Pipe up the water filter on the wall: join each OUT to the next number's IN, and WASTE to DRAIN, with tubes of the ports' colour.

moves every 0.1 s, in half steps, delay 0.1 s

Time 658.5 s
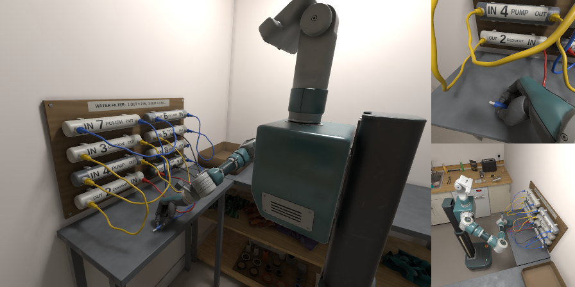C516 R455627408466585459422498562004t516533624i516557626m507545562r490543556l478542551e547570469

R500498497m500499504r500499503l501499502
Rt500506499i501494498l501499502
R500500497t501510497i502489496m500500501
Rt501512497i502488496m500500498r500501499l500500499
Rt501513496i502488496r500501498
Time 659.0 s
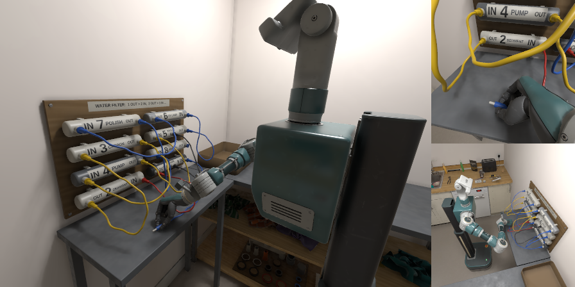C516 R455626408465585459422498562003t516533624i516556626m507544566r490542559l479541554e547570469

Rm500501498l500501498
R504496496m500501498r500501498
R509490495l500501499
R513486493
R519484493500502500500
R524484493
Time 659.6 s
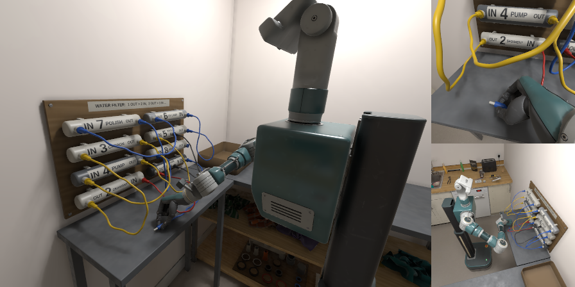C516 R457624407465584459422498562003t516533624i516556626m507545563r490543556l478542551e549570470

R528482492499502501500
R533482496497502500500
R538480499e527486513
R541476505497502497500e531478518
R544474508499502496500e535476519
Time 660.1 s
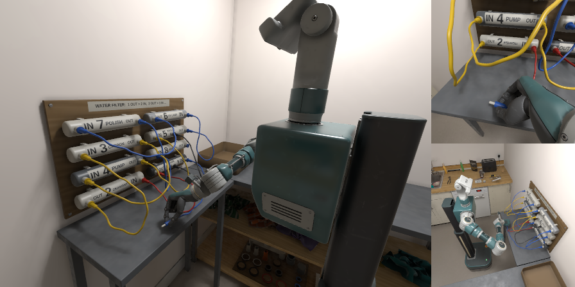C516 R464620406465584459423499564003t516533624i516556626m507545563r490543556l478542551e554568472

R545472515497500494500e542470521
R545470523496500493500
R542470529497500491500
R542470532499500493500t502512497
R539472535499500493500
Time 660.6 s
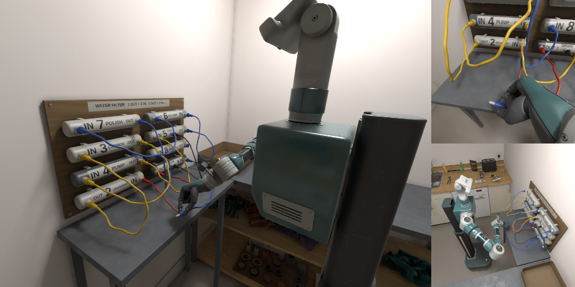C516 R477612413469584456424505564003t516533624i516556626m507545563r490543556l478542551e568559478

R535472539
R532474542500500497500e563458508
R533476543501502496500e565458507
R532478547e566464500
R530478546501504499500e568472496
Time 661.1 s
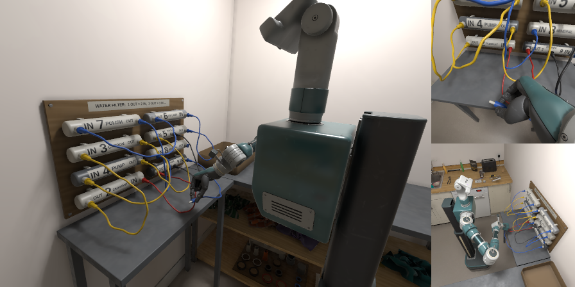C516 R486605423472585456425508565003t517533624i516557626m507545563r490543556l478542551e581550480

R529480547501506499500e565474493
R530482549501508499500e564476488
R529486550501508499500
R529488550501510499500
R529488550501512499500
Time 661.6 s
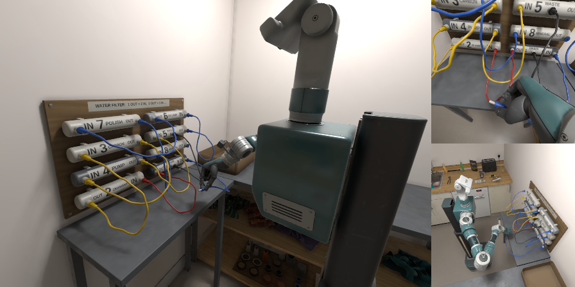C516 R495600438470586459429509570003t517533625i516557626m507545563r490543556l478542551e601543477

R529490550503512500500
R529490550503514500500
R529492550501516499500
R527490551501518499500
R525490549503520500500
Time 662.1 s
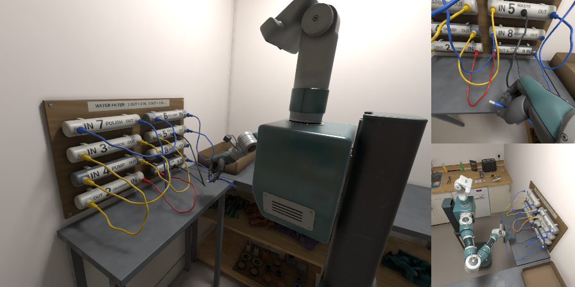C516 R503598452466587464439508579003t517533625i516557626m507545563r490543556l478542551e614540471

R519490546504520501500
R515490541504520501500
R509490538504522501500
R506490535506522503500
R501488533506520503500
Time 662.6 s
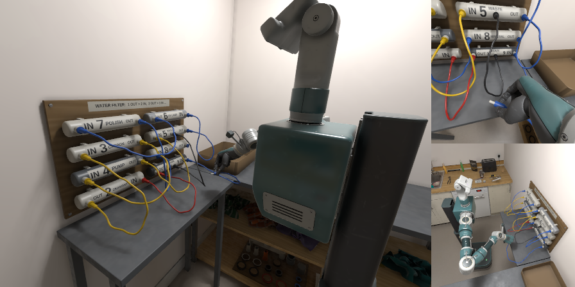C516 R507595464459587473453505588003t517533625i516557626m507545563r490543556l478542551e619539469

R498488530507520504500
R495488527508520503500
R495488524508520503500
R492486524508520503500
R491488522508520503500
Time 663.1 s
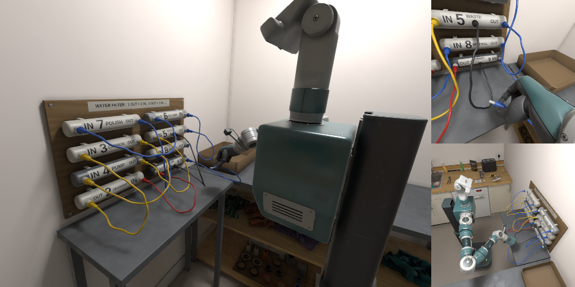C516 R507592473452587487471498596003t517533625i516557626m507545563r490543556l478542551e617540470

R488488522508520503500
R487486521508520503500
R485486520510520502500e469496516
R484488518510520502500
R483488519511518503500
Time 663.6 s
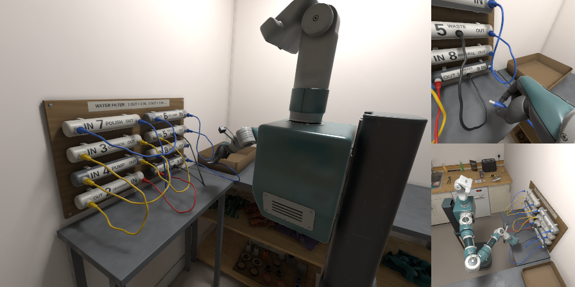C516 R504589480449586503489490599003t517533625i516557626m507545563r490543556l478542551e610540473

R481490518511518503500
R480488517510520502500
R478488515510520502500
R477488517511518503500
R477490517513518502500
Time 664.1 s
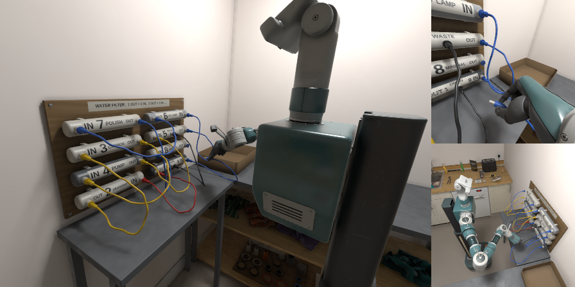C516 R498586487449584520507481598003t517533625i516557626m507545563r490543556l478542551e598541478

R476490515513518502500
R473490515513518502500
R474492516514516500500
R474492516514516500500e449502505
R474494516514516500500e448500503
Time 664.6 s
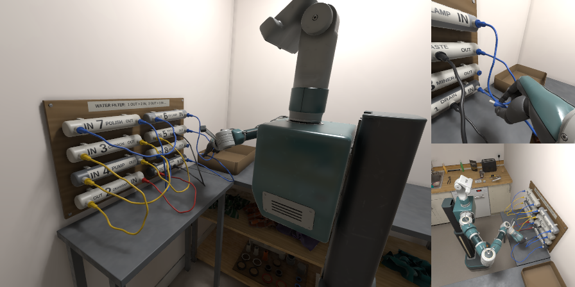C516 R492584493453580537523470593003t517533625i516557626m507545563r490543556l478542551e584543480

R473494518516516499500
R474496519514516497500
R477498519514516497500
R480500522516516496500
R480502525516516496500
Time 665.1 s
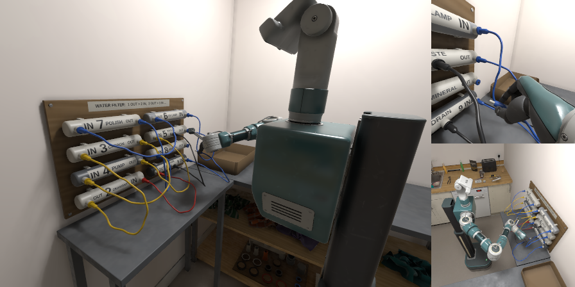C516 R485583499461575554536459584003t517533625i516557626m507545563r490543556l478542551e570544481

R482504528514514495500
R485504528516514493500
R488504531516512493500t499512496i503486495
R488506534514510492500e469500494
R487506535513510493500
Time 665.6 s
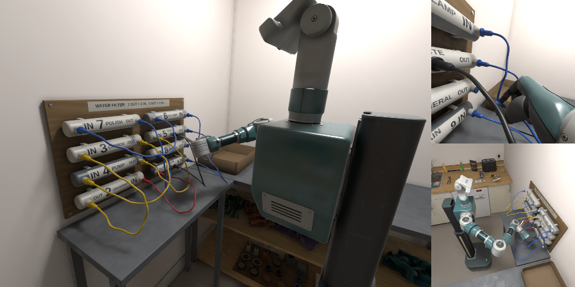C516 R481584509474567569543444571003t517533625i517556626m507545563r490543556l478542551e558547479

R485502534511508492500
R485504531509506492500
R484500529507504493500
R484498524506502494500
R484498518
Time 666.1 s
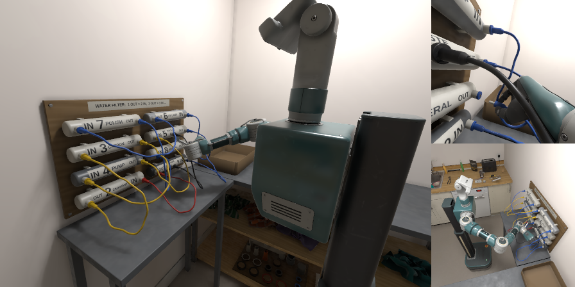C516 R477585519483563576543436563003t517533624i518556626m507545563r490543556l478542551e552548477

R486498514501500499500
R487498510501500499500
R491498503
hold
hold
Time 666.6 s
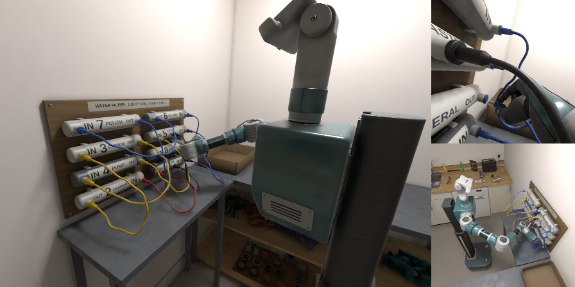C516 R474585522484562577542434562003t517533624i518556626m507545563r490543556l478542551e549548476

hold
hold
hold
R501496499
hold
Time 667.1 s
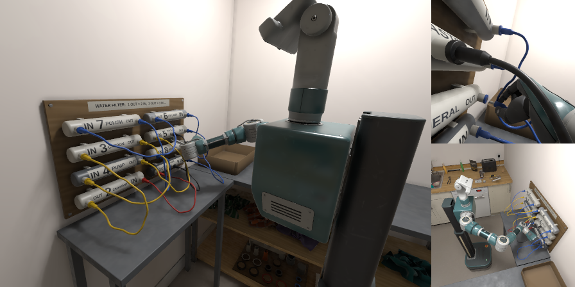C516 R474585522484562577542434562003t517533624i518556626m507545563r490543556l478542551e550548476

hold
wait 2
R499496499e493496498
R496494501e493492498
hold
R499498499
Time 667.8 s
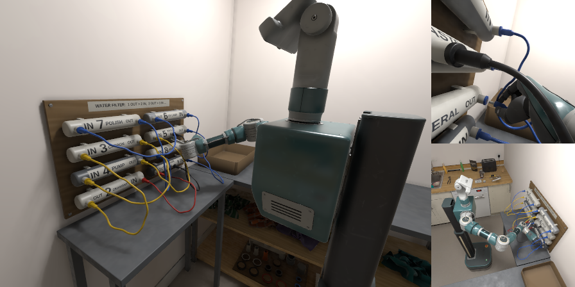C516 R474584523484562577542434562003t517533624i518556626m507545563r490543556l478542551e549547476

hold
hold
R499498499
R496498501
hold
R499498499
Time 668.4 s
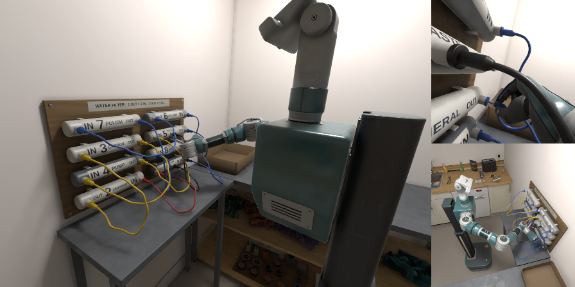C516 R473584523484562577542434562003t517533624i518556626m507545563r490543556l478542551e549547476

R497498497
R497496497
hold
hold
hold
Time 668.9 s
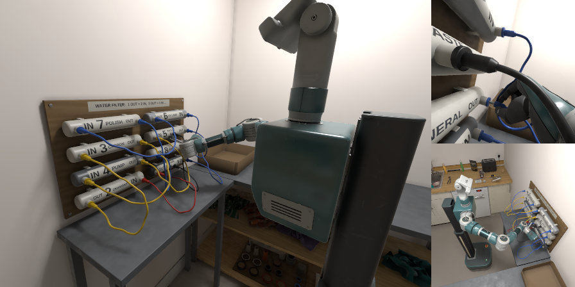C516 R473584524484562577542434562003t517533624i518556626m507545563r490543556l478542551e548547476

R500498497
hold
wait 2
R497498497
hold
hold
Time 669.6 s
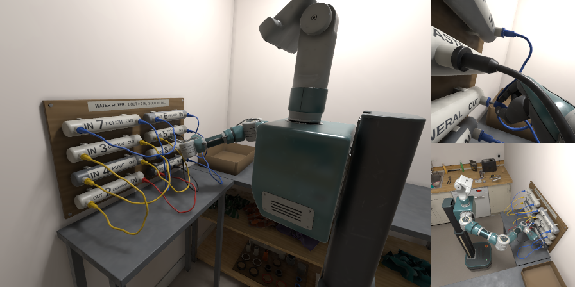C516 R472584524484562577542434562003t517533624i518556626m507545563r490543556l478542551e548547476

hold
hold
R500498497
R497498497t499511497i500488496
Rt499510497i500489496
R496498499t500509497
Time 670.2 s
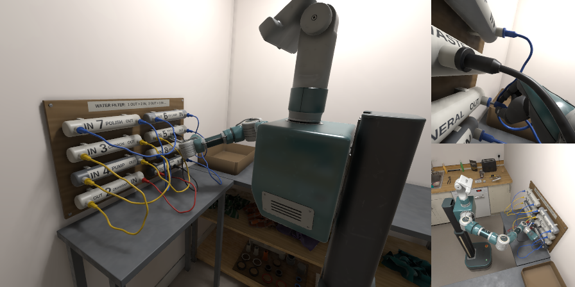C516 R472584524484562577542434562003t516533625i516556626m507545563r490543556l478542551e547547476

R496498499i502490497
R494498500
Rt500511497i502489496
R496498501t500512496i502487495
Rt500514496i502485495
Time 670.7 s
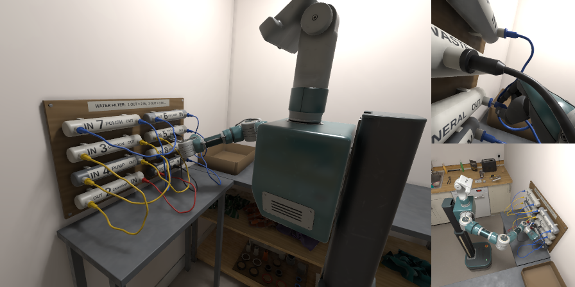C516 R471583524484562577542434562003t516533624i516556626m507545563r490543556l478542551e547547475

Rt501515495i503484494
Rt501517495i503483493
Ri503482493
hold
hold
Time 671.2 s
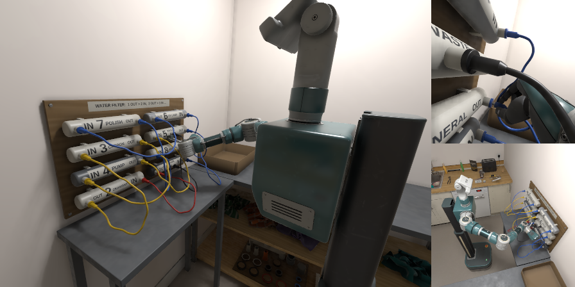C516 R471583524484562577542434562002t515533624i516555626m507545563r490543556l478542551e546547475

Rt503527489i506473487
Rt504535484i507466481
R496500499t504535483i507465480
R493500498t504535483
R493500498t504535483
R490500498
